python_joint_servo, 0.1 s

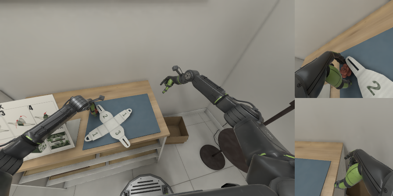R joints 61 36 -56 65 81 -50 31, 658 -178 111, -5 62 -78, 99 -4 -9, 58, tips 15 -3 124, 15 96 126, 6 44 74, -10 40 66, -21 39 60. L joints 44 48 -53 94 27 -72 64, 563 311 24, 3 1 -100, -92 -38 -3, 63, tips 15 -8 124, 24 -85 125, 6 -86 125, -10 -40 66, -21 -39 60. Torso joints 456. Base. Camera 105 -8 586, 69 -7 -72, -10 -99 0
right.servo_j([1.069, 0.629, -0.972, 1.127, 1.409, -0.874, 0.548])
right.gripper.move(0.058)
right.move_thumb(0.015, -0.003, 0.124)
right.move_index(0.015, 0.096, 0.126)
right.move_middle(0.006, 0.044, 0.074)
right.move_ring(-0.010, 0.040, 0.066)
right.move_little(-0.021, 0.039, 0.060)
left.servo_j([0.769, 0.829, -0.927, 1.638, 0.472, -1.255, 1.110])
left.gripper.move(0.063)
left.move_thumb(0.015, -0.008, 0.124)
left.move_index(0.024, -0.085, 0.125)
left.move_middle(0.006, -0.086, 0.125)
left.move_ring(-0.010, -0.040, 0.066)
left.move_little(-0.021, -0.039, 0.060)
torso.move(0.456)
base.move(0.000, 0.000, 0.000)

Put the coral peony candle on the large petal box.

right.move_index(0.016, 0.097, 0.126)
right.move_middle(0.006, 0.044, 0.075)
right.move_little(-0.021, 0.040, 0.060)
left.servo_j([0.764, 0.827, -0.928, 1.632, 0.467, -1.248, 1.111])
left.move_index(0.024, -0.086, 0.125)
left.move_middle(0.006, -0.087, 0.125)
